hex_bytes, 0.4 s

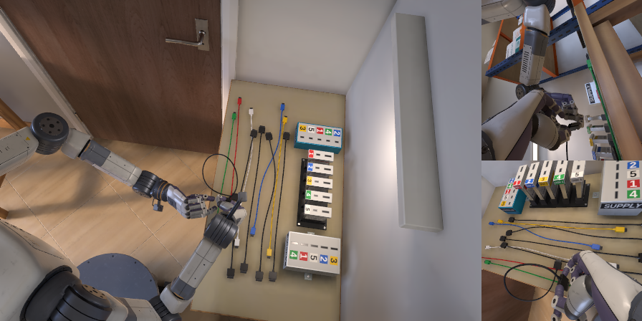R -3 1117 355, -40 57 72, 76 64 -9, 10, tips 19 31 107, 17 65 108, 6 45 63, -11 42 56, -22 42 51. L -46 1112 339, 98 10 18, -21 39 90, 11, tips 15 -29 124, 15 -66 126, 6 -44 74, -10 -40 66, -22 -39 59. Base. Camera 2000, 4 91 40, 100 -4 0

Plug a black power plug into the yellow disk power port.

800800800800800800FFF8008008008008008008008008008008008008008008007FD7FF84D7F38237FBE7B8047DC80080281D800800800800800800800800800800800800800
